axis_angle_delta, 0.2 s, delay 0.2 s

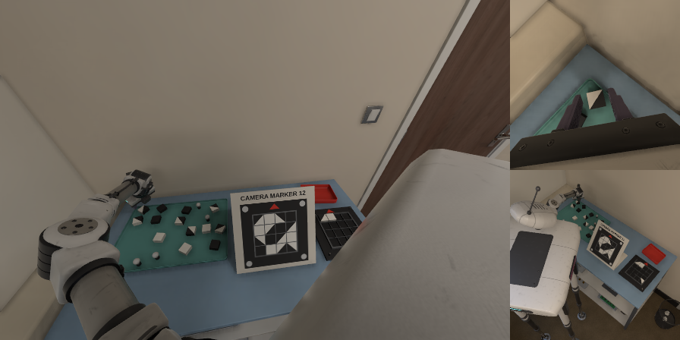R 1016 0 64, 49 20 -85, 37 -93 0, 47. Base. Head -40 37. Camera 236 -56 677, 61 -52 -60, -65 -76 0

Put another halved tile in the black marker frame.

position: 0.0 0.1 -1.5; rotation: 0.03 -0.06 1.00 1.5
